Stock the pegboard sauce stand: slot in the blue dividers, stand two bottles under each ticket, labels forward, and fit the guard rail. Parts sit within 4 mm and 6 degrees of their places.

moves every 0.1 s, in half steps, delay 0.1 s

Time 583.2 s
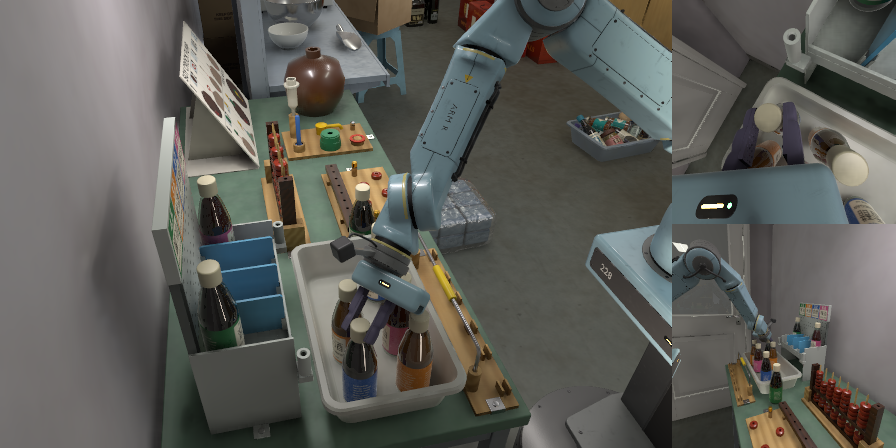C537 R500645376452566442423501564027e569553443

R500466500499504502500
R500442500500506500500
R499420502500512500500
R499402502499518502500
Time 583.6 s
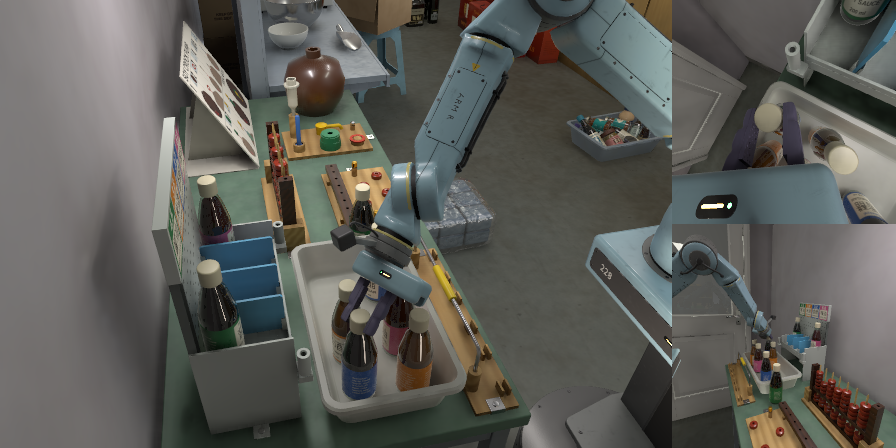C537 R500638376450566443425501566027e572548443

R500392500499520502500
R497388505500522500500
R489392510500524500500
R483404513499526502500
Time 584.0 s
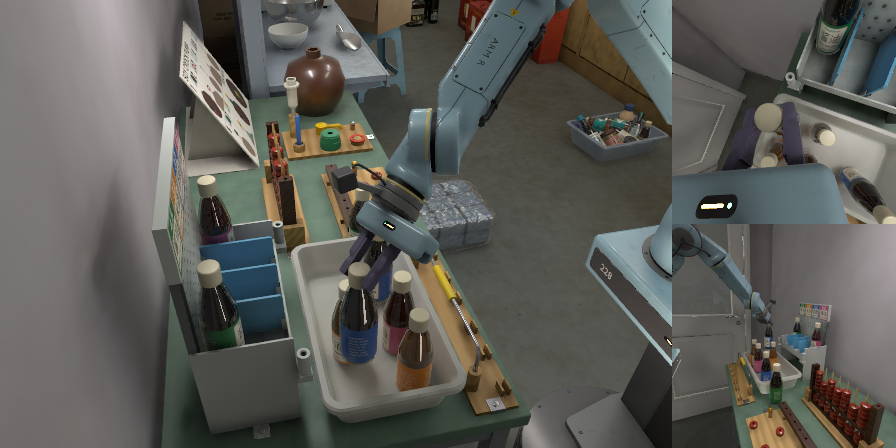C537 R500615377442566451436500577027e584535441

R470420527499526502500e534470478
R454442543500524500500
R436458557502524501500
R424472569501524503500
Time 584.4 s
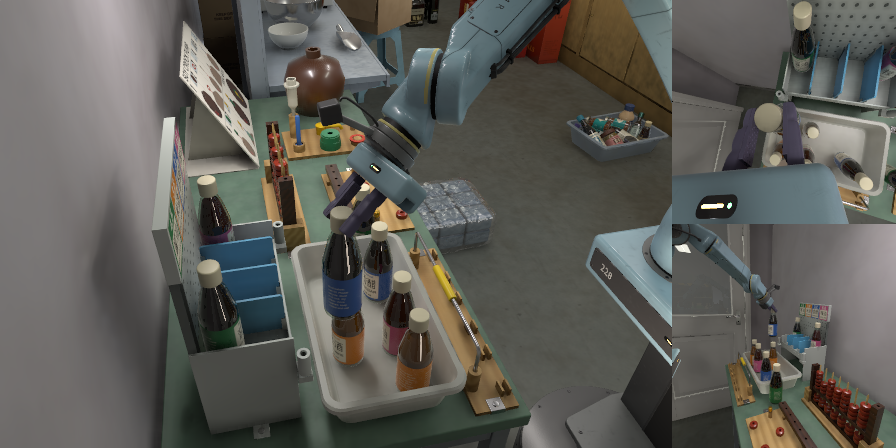C537 R493598383434566463452500588027e591529438

R422480570499524502500
R418482577500524500500
R417484570500522500500
R416488555499520502500
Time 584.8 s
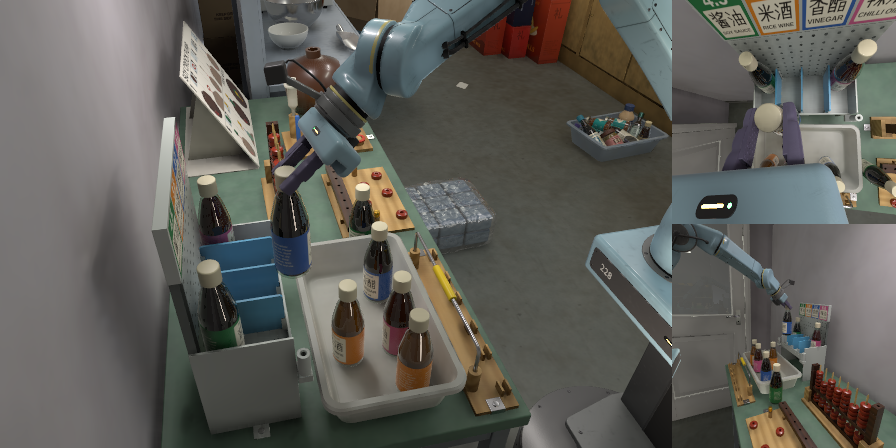C537 R476593398428566477469499595027e585534440

R417492539499516502500
R425500521500510500500
R441506509500506500500
R459508499
